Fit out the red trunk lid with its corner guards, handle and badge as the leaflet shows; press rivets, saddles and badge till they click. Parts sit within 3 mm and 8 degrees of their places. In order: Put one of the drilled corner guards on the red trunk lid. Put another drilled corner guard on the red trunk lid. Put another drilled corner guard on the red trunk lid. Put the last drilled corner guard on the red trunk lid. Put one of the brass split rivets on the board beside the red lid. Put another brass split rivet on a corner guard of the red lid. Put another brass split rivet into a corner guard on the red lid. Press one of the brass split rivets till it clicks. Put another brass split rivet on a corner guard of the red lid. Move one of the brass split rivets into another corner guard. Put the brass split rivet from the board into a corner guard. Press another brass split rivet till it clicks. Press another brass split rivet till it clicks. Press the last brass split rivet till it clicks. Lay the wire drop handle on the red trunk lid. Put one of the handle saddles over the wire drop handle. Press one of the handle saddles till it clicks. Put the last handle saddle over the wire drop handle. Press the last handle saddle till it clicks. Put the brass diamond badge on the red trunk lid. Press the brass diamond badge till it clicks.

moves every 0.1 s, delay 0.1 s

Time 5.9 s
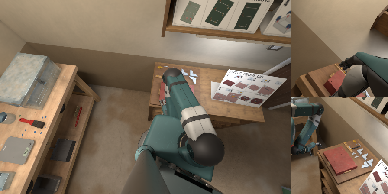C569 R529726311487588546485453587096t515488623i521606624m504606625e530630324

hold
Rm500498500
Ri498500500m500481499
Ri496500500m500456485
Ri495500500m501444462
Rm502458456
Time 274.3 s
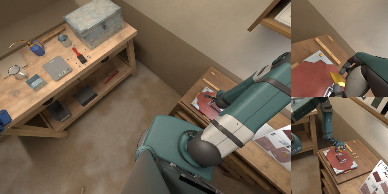C569 R625706322509600502567493574017t517524607i517568608m507545565e601567294

R487508449497504497500
R491509462497503498500
R495508479
R499505491499501499500t500502499
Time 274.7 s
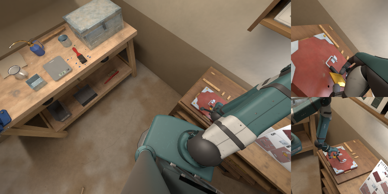C569 R619709301513599497570493572017t517524607i517568608m507545565e608571289

R500502496t500501499i500497498m500499501
Rm500499502
hold
Ri501496499m500500502
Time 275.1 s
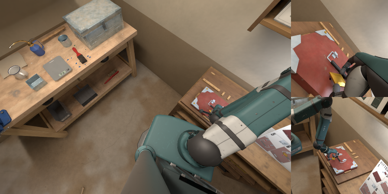C569 R619710298514599496570493571017t517524607i517568608m507544566e609573289

R499501501499499500500
R497502501498497499500
R497504501498496498500
R498505501
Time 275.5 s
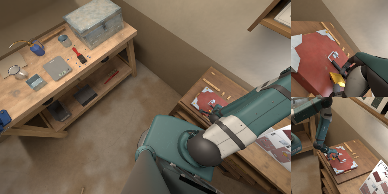C569 R618710298515599495568493573017t517524607i517568608m507544567e609573289

R500506500
R501507500
R500506500
hold
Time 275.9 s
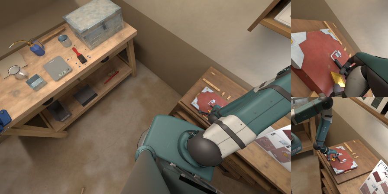C569 R618713299516599495567493574017t517524606i517568608m507544568e610576290

hold
hold
Ri500497499
Rt500501500i500499500
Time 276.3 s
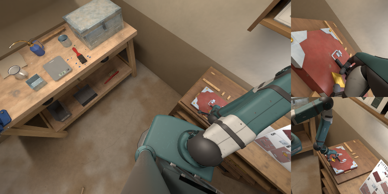C569 R618713299516599495567493574017t516524606i517568608m507544568e610577290

Rt500499500i500501500
Rt500497500i500502500
hold
Rt500499500i500502500m500500501
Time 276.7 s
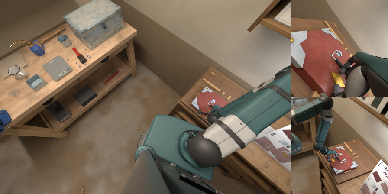C569 R618713298516599495567493574020t516522606i517570608m507544568e610577290

R500499499501501500500m500500504
R497497494503505501500m500499505
R493496489506509503500i500500499m500500505
R494500490505508502500
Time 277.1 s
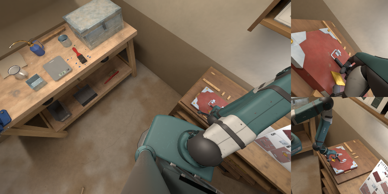C569 R617712296514599498572491569020t516522606i517571608m507543572e611578289

R496507494503505501500
R499512498
R499513499
Ri499501503
